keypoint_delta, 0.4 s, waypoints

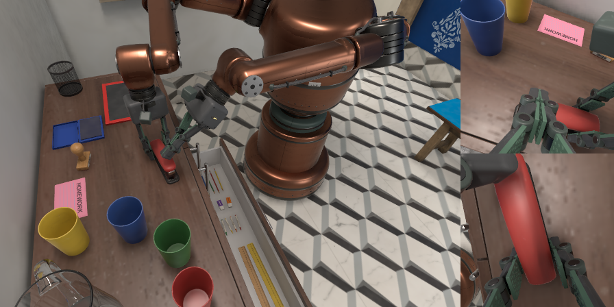R -194 603 561, 6 99 -9, -87 0 -49, 37. L -142 527 485, -62 71 -32, -46 0 89, 0. Camera 1427, 2 74 67, 100 -3 0

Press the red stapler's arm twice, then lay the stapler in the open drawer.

R500500500468499482533499518 L499532501498500504502500496
